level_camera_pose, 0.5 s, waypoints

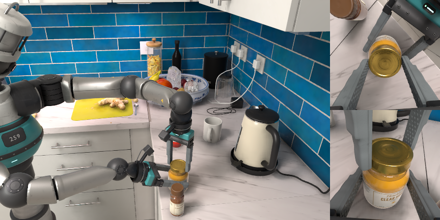R 53 610 682, 87 39 28, 32 -3 -95, 70. L 46 551 680, -1 100 0, -84 -1 54, 58. Camera 1562, 0 45 89, 100 0 0
R513652420587539528532497405070 L512638420499600500416499554058

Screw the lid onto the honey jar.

R513653420587540528532497405060 L512639420500600500484500599048
